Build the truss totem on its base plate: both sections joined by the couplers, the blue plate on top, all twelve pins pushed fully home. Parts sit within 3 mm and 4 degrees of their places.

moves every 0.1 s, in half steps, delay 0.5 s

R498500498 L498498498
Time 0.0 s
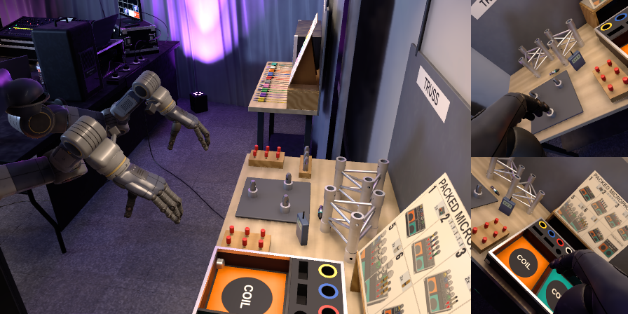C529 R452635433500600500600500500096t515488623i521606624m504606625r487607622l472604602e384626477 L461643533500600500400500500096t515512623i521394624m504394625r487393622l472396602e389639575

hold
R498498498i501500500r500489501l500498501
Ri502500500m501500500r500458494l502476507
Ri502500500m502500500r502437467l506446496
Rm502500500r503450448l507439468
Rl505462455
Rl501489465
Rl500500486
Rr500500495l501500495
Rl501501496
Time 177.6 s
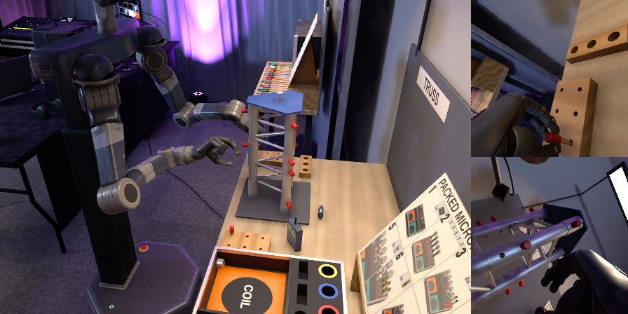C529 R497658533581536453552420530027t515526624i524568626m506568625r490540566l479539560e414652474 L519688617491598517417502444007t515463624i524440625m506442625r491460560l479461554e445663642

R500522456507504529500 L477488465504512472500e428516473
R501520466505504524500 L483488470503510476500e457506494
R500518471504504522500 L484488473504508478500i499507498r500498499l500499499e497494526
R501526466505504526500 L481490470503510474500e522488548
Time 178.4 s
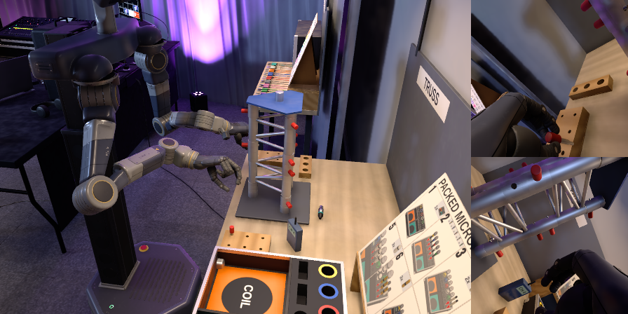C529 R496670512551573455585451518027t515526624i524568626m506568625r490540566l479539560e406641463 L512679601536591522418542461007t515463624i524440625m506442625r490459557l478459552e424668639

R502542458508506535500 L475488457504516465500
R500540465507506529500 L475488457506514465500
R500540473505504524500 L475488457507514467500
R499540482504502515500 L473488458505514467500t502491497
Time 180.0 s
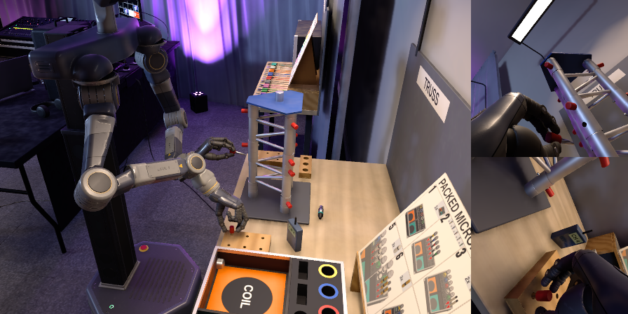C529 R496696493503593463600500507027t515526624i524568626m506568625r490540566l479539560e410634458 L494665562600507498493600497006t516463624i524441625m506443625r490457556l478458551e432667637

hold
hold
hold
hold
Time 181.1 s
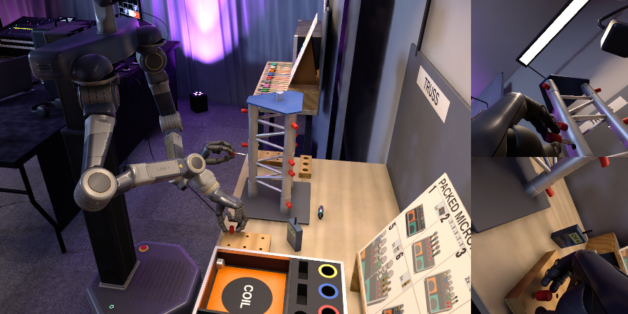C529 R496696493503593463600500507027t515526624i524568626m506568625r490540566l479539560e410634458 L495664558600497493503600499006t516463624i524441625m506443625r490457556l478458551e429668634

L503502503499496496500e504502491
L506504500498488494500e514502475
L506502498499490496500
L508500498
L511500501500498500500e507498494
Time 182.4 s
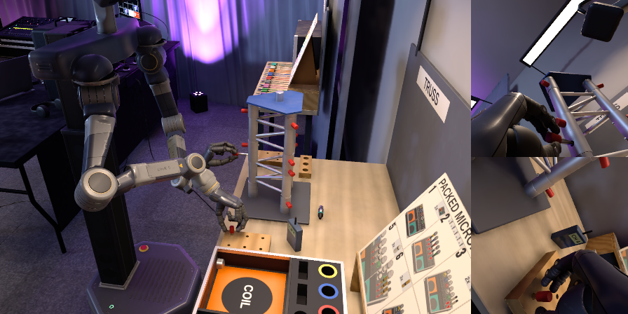C529 R496696493503593463600500507027t515526624i524568626m506568625r490540566l479539560e410634458 L499665557600494499506600499006t516463624i524441625m506443625r490457556l478458551e434668630

L510498499
L509498502
L509498502
L511498501
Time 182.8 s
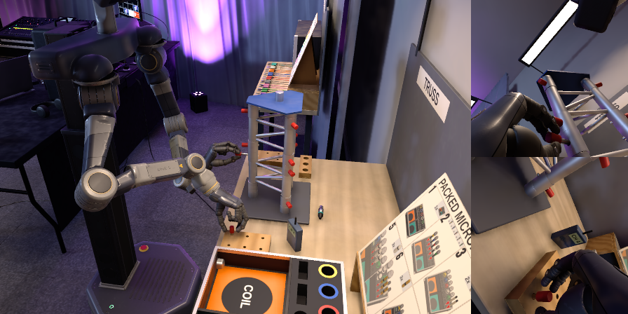C529 R496696493503593463600500507027t515526624i524568626m506568625r490540566l479539560e410634458 L501665557600494499506600499006t516463624i524441625m506443625r490457556l478458551e436668629

L510498499
L508498500
L509498502t501490497i498507498
L507498502
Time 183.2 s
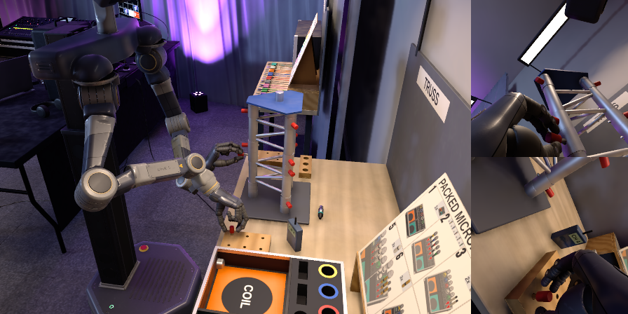C529 R496696493503593463600500507027t515526624i524568626m506568625r490540566l479539560e410634458 L504665556600494499506600499006t516464624i524441625m506443625r490457556l478458551e438667628

L502498501
hold
hold
Le495502497
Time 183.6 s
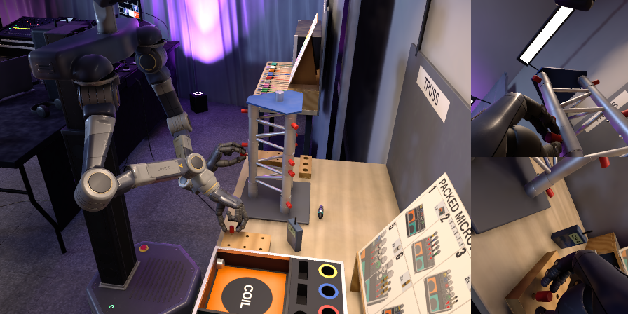C529 R496696493503593463600500507027t515526624i524568626m506568625r490540566l479539560e410634458 L506665556600494499506600499007t516464624i524441625m506443625r490457556l478458551e440667628

Le479506494
Le469508493
Le469508493
Le472506491
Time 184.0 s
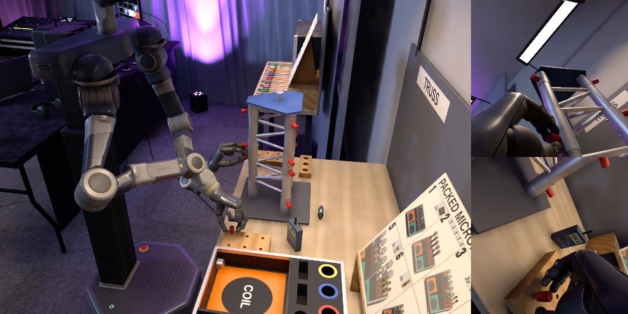C529 R496696493503593463600500507027t515526624i524568626m506568625r490540566l479539560e410634458 L507665556600494499506600499007t516464624i523441625m506443625r490457556l478458551e440667627

Le476506490
Le479504492
Le481504491
Le483502492
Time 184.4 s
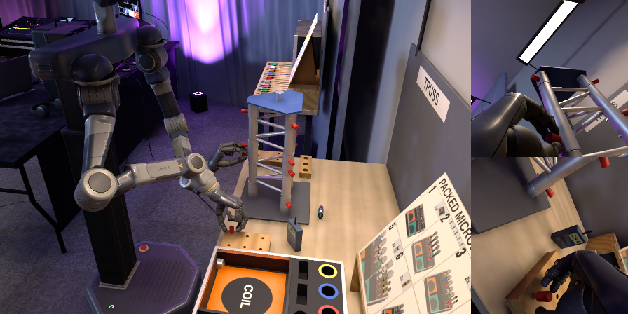C529 R496696493503593463600500507027t515526624i524568626m506568625r490540566l479539560e410634458 L507665556600495499505600499007t516464624i523441625m506443625r490457556l478458551e434668626

Le485502492
hold
Rt500504500i500495499m500497500 L499500502t500492497i499505498m500502499e488502493
R500500500t500505500i500493499m500496500 L501500502t500497499i500502499m500501499e490502493
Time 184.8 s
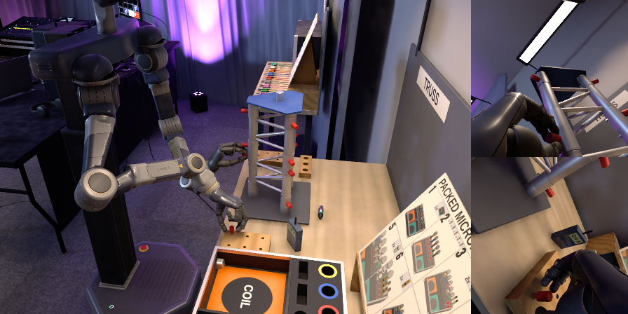C529 R496696493503593463600500507027t515526624i524568626m506568625r490540566l479539560e410634458 L507665556600494499505600499007t516464624i523441625m506443625r490457556l478458551e429669625

Rt500505500i500494500m500496500 Lt500501500i500499500m500499500
Rt500505500i500496500m500495500 L501498504t500502500i500498500m500498500
Rt500504500i500496500m500495500 Lt500503500i500497500m500497500
Rt500504500i500495500m500495500 Lt500504500i500496500m500496500
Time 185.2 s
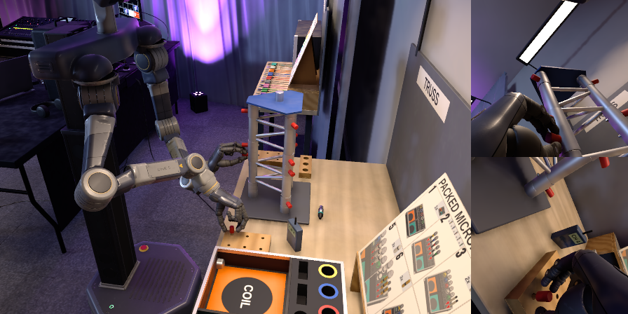C529 R496696493503593463600500507025t515526624i524567626m506567625r490540566l479539560e410634458 L507665556600494499506600499007t516464624i523441625m506443625r490457556l478458551e426669623

Rt500505500i500495500m500495500 Lt500504500
Rt500500499i499500500m500495500 L494500502t500504500i499500500
Rt500500499m500495500 L487500504t500504501i500501500
Rm500495500 L473498506i500501500m500499500r500500501l500500501
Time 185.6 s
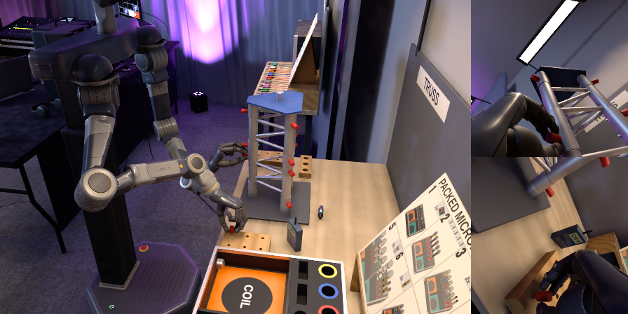C529 R496696493503593463600500507013t515533625i524560625m506561625r490540566l479539560e410634458 L507665556600494499506600499011t516466624i524438625m506441625r490457556l478458551e425670623

R499498502t500506499i500495499m500500499 L464498511501500502500t500501500r500500503l500502504
R499488502t501511497i499493498m500500498r500500498l500500498 L469498524503498510500m500499500r500501503l500501503
R499478502t501510498m500499498r500500497l501500497 L482496539505498517500r500502506l501502505
R499464504498500501500m500497498r500500497e512480490 L497494555507496525500t499500500r500501504l500500503
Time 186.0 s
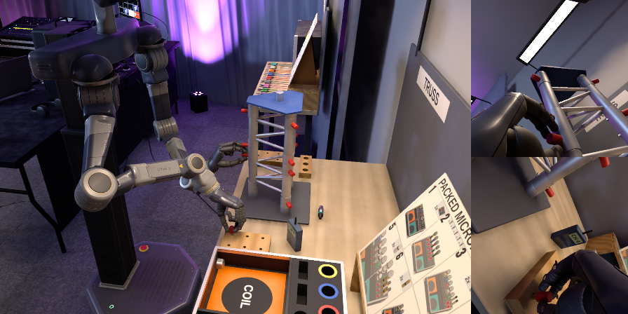C529 R496696493503593463600500507010t515533624i524559626m506555626r490540566l479539560e410634458 L506665556600494499506600499017t516470624i523437625m506438625r490457556l478458551e425670623

R498456507496498501500m500497499r500500497l501501497 L508492564509496531500i500499500r500500504l500500503
R498462513490490503500i499493498r500500497 L517492566510496533500r500500502l500500502
R498476521485484504500r500500497l500500498 L525492564511494532500r500500502
R497490526479478506500t502509498r500500497l500500498 L535492556512494534500r500500502
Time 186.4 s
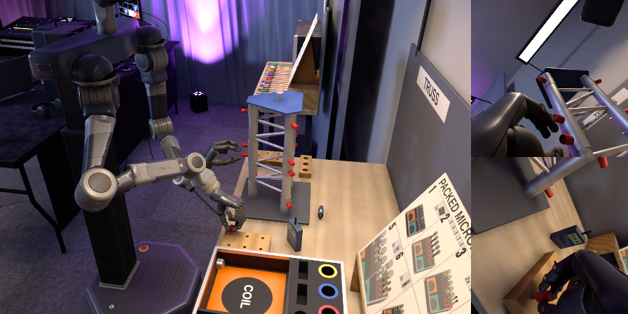C529 R496694493503593463600500507007t514535624i524559626m506555624r490540564l479539558e410634458 L500665561600502500498600501019t516471624i523437625m506437625r490458560l478460555e416670629

R496500530475474507500l500500498 L544494550510496535500r500500502l501500501
R497504532473474508500t502509497r500501497l500501498 L549496546510496533500r500501501
R495506533473474508500i498492497l500501498 L551494546510494533500r500501501
R495506533474472505500t502509497 L553494545510494535500l500501501
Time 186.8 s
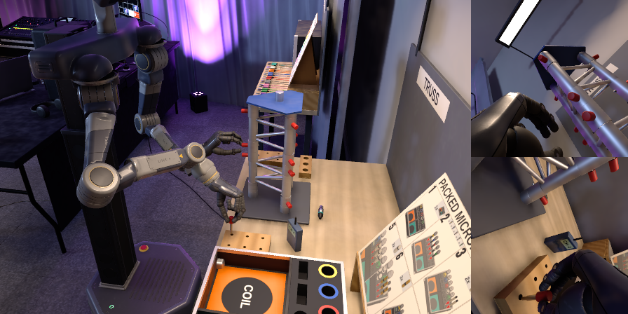C529 R496686496504589455599503516006t514535624i524559626m506554624r490540560l479540555e415629456 L505664576596529506471595510019t515471624i523436625m506437625r490459564l478460558e401666637

R495506533474472505500t502510497r499501499l500501499 L553494545510496535500
R494506531475474507500e551486518 L553494545510496535500
R494506531475474507500r499502499 L555494544512496534500
R494506531473474508500 L554496543512496534500
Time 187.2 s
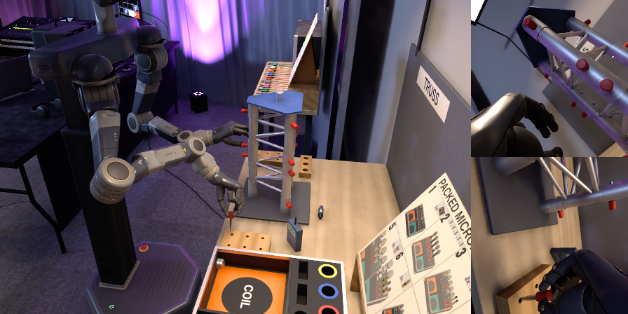C529 R496687502510579439593514534006t515535624i524559626m506554624r490541557l478541552e425626458 L516664586585552512447583515019t515471624i523436625m506437625r490460566l479460559e397666634

R494506531473474508500t503511497i498491497 L554498543510496535500
R494506531475472507500 L554500543511496536500
R494506529475472507500 L554498543511496536500
R494506529474474505500 L554496543510496535500
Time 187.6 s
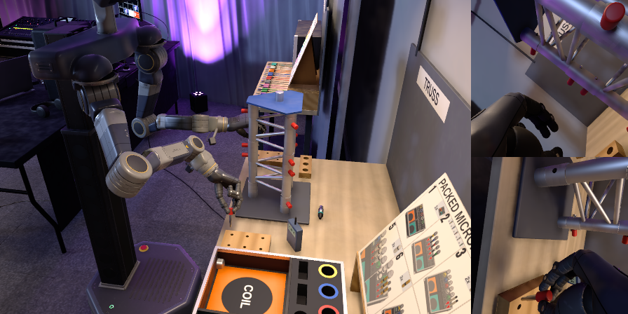C529 R495688507519569430585525547006t515535624i524559626m506554624r490542556l478542551e435624461 L527663595571568519429568518019t515471624i523436625m506437625r490460566l478461560e407669629

R492506529474474505500 L554498543510496535500
R493506531475474507500 L554498543510496535500
R494506529475474507500 L554496543510496533500
R494506529475472507500 L553496539509496531500
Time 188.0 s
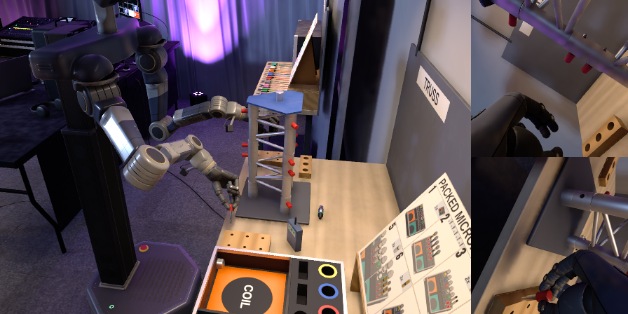C529 R495689514531555422572540557006t515535624i524559626m506554624r490543556l478542551e444623467 L539664605549582528413545520019t515471624i523436625m506437625r490460566l478461560e427669625

R493506527473472508500e536488537 L551498531510496528500
R493506527473474508500e535490540 L540498522509496522500
R493504527475474507500e530492539 L525498514504498515500
R491504526475474507500 L510498505
